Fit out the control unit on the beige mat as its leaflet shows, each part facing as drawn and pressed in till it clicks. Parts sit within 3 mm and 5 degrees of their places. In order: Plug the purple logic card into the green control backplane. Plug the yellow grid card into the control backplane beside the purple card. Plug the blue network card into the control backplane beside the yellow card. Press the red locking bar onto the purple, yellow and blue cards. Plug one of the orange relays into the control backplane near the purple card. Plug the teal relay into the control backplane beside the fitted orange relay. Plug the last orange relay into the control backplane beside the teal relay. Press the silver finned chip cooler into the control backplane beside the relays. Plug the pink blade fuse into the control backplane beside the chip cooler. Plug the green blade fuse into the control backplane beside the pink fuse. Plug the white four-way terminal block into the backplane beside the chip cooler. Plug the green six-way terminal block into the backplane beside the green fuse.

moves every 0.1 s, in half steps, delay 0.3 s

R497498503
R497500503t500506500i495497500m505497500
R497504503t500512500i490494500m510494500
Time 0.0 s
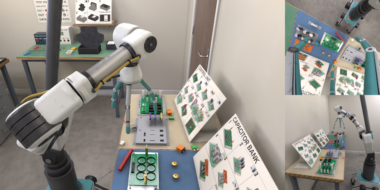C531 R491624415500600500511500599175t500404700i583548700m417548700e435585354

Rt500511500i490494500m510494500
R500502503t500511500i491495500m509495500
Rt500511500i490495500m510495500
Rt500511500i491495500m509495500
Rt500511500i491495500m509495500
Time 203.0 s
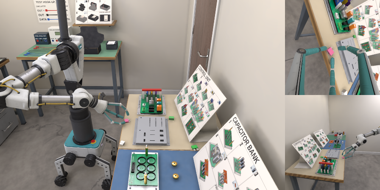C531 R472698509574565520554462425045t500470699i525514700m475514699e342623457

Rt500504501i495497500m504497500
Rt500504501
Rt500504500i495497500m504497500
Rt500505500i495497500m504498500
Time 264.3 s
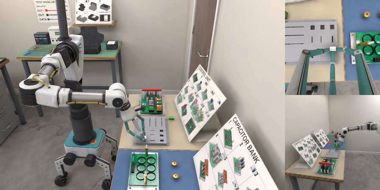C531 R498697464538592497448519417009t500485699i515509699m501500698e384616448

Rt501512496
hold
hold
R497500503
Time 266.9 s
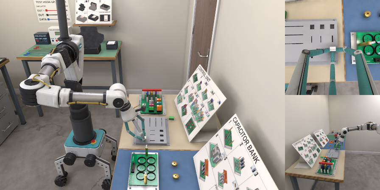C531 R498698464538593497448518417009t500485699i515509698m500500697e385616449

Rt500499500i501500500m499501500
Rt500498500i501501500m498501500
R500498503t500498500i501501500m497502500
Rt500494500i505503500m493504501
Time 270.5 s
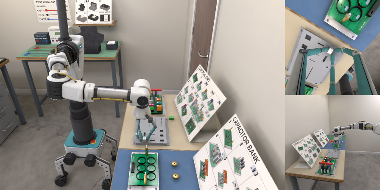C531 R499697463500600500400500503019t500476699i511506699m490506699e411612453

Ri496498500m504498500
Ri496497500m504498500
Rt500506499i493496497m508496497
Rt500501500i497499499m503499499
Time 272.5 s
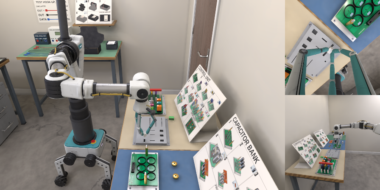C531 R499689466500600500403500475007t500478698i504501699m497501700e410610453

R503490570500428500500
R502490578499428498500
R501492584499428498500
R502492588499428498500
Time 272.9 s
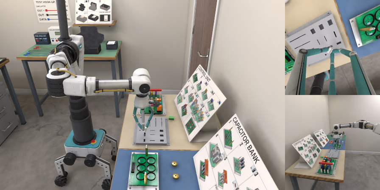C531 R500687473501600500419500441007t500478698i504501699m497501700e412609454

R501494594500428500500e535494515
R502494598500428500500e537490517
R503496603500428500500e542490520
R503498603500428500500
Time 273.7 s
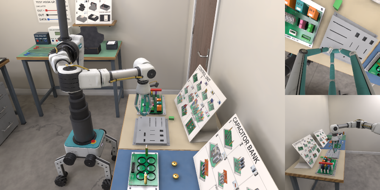C531 R502686507501600500498500400007t500478698i504501699m497501700e425606460

R503502596499430498500e552496535
R502504591498430501500e549492535
R501504587498428501500e547494536
R503506580497428500500
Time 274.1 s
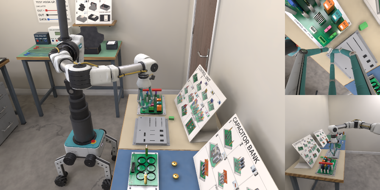C531 R502687521502600499535499406007t500478698i504501699m497501700e432606464

R502506573499428498500
R502508566499428498500
R500510557498428501500
R498510545498430501500
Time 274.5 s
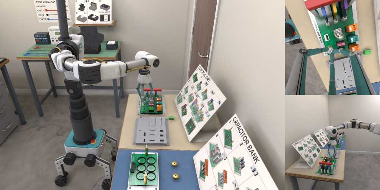C531 R503688536502600499571498429007t500478698i504501699m497501700e441605471

R499510534498432501500
R500508523499440498500
R499508514499452498500
R498504507499470498500
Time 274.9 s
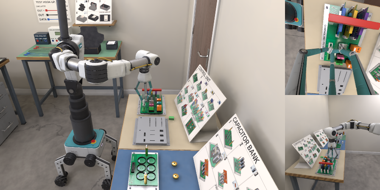C531 R504690545502600499593497465007t500478698i504501699m497501700e448606476

hold
hold
hold
R498498501498500501500
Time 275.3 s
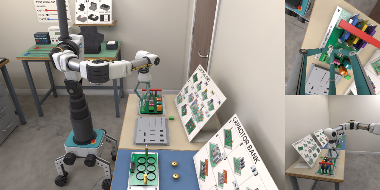C531 R504691547503600499599497490007t500478698i504501699m497501700e449607477

hold
hold
hold
hold
R497500503500496497500
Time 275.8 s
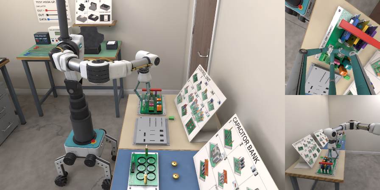C531 R504692547503600498600497491007t500478698i504501699m497501700e449607478

R497502503501492494500
R497506503502492493500
R497506503501494494500
R498506501
R498506501
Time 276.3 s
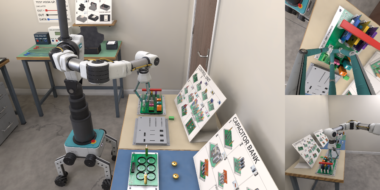C531 R504692547504600498600495494007t500478698i504501699m497501700e449607477

hold
R497502503
hold
hold
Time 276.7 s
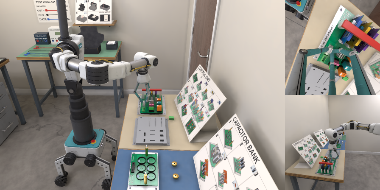C531 R504693547506600499600494496007t500478698i504501699m497501700e448608476

hold
R498506501t500524491i467482481m533482480
R498512501t500536485i455475469m546475468
R498518501t500536485i454475468m546474467
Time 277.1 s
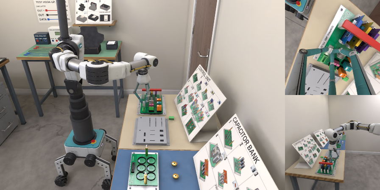C531 R504694547506600499600494496007t500478698i504501699m497501700e448608476

R500520503m546474467
R500526503i454474468
R501530502
R501530502
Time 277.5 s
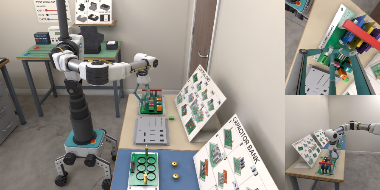C531 R504695547506600499600494496005t500480697i503502699m497501699e448609476

hold
hold
R501518502t500531488i458476472m543476471
R501508502t500521493i471483484m530483483
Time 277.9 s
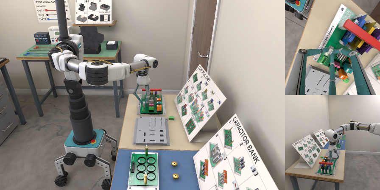C531 R504696547507600499600493496005t500480697i503501698m497501699e449609477

R501502502500500500500t500507499i489494496m511494496
R498500501t500501500i500501500m500501500
R496498501t500500499i501501500m499501500
R494498502t500499499
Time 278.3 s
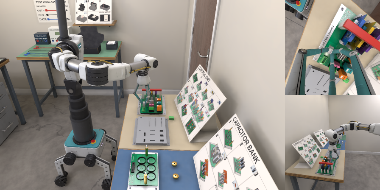C531 R504696547506600499600494496006t500479697i503501699m496501699e449610477

R493496503t500499500i501500500m499500500
R491496502t500498500i502501499m498501499
hold
Rt500501500
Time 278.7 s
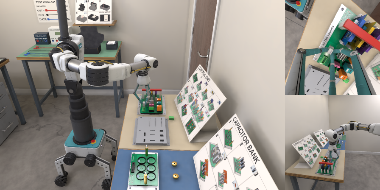C531 R504696547506600499600494496011t500477696i505504699m494503700e448609476

Rt500503500i501498500m499498500
Rt500504500
Rt500504500m499497500
Rt500504500i500497500
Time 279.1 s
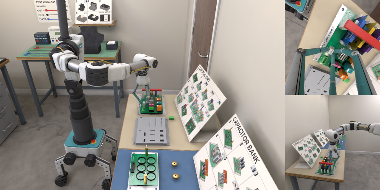C531 R503696547506600499600494496014t500477696i507505698m493505699e448609476

R497484503
R497460503i500496500m498496500
R497448503503512500500t500503499i500496499
R497454500506530501500t500503499
R499472498510548500500t500499501i504503500m497503500
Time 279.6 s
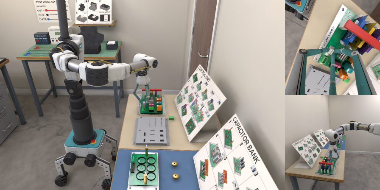C531 R503695547506600499600494496012t500480697i507506699m493505699e448609476

R502482496513560500500t500498502i510508501m493507500
R503484495514566501500t500498502m492508500
R504484492515568503500t500499502e482502484
R507484492515570503500t500499501i502502500e478496482
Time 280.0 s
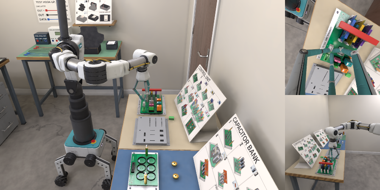C531 R503688547506600502597494478014t500482697i510504699m489504699e445607474

R507486489515572503500e476500480
R507486487515572506500t500494500i506503500m495503500e475502479
R509490485516572507500t500491500i508504500m492504500
R512488483515572509500
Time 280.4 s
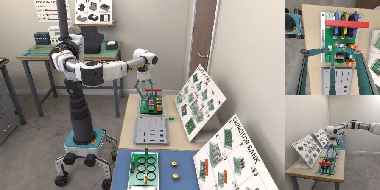C531 R504685546507599508580499440027t500480699i517510699m483510699e442607471

R512488483515572509500m497502500
R512490483516572510500
R515492480516570510500
R515492477517570512500
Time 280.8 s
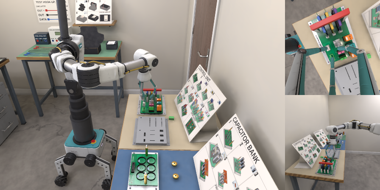C531 R506684543507599514553508415043t500472699i524514699m476514699e440607469

R517492476516570513500
R517494476517570515500
R517494476515570516500e483504488
R518496475517570517500e483502488
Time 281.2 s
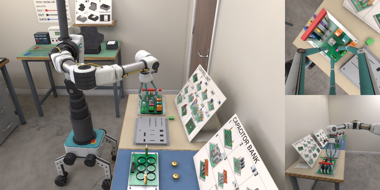C531 R509682540508597521507520402045t500471699i525514699m475514699e435609466

R520494474517570517500
R520496474518570519500
R521498472516568520500
R521500472518568522500
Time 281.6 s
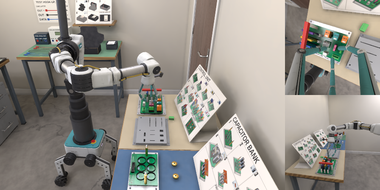C531 R512682535509596527465528411045t500471699i525514699m475515699e433610464

R521498472516568523500
R521498472516568523500
R521498472516566523500
R521500472517566525500
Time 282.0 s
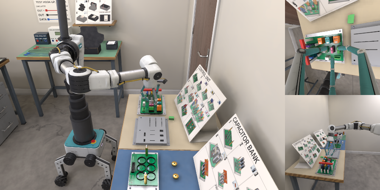C531 R515682531509594532433530432045t500471699i525514699m475515699e432611463

R523502471519566526500e499508498
R523502471517566527500e500504500
R523502471518566529500e504504502
R523504474517564530500
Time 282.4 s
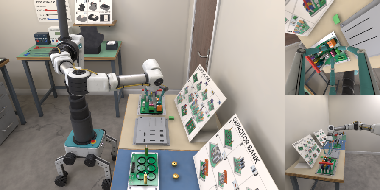C531 R520682526510592539407522472045t500471699i525514699m475515699e431613462

R523506474518564532500
R523506474518564532500
R521504472516564533500
R520506474516562533500
